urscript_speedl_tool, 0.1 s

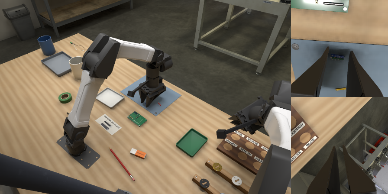R 280 552 465, -4 69 72, -50 -64 59, 12. L -26 682 690, -4 100 -3, -62 0 78, 34. Camera 700, -2 68 73, 100 3 0

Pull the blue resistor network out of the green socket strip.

speedl(in_tool([0.000, 0.000, 0.000, 0.00, 0.00, 0.00]), a=5) # right
rq_move(215) # right
speedl(in_tool([-0.017, 0.002, 0.007, -0.02, -0.04, 0.00]), a=5) # left
rq_move(139) # left
